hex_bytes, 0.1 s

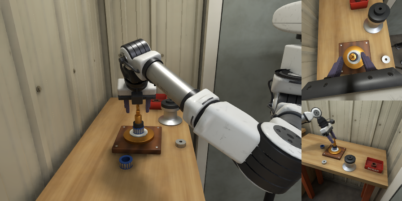R -47 269 638, -4 87 50, 100 1 6, 54. Camera 1249, 0 35 94, 100 1 0

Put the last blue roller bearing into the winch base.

75D7D17CA800800800825
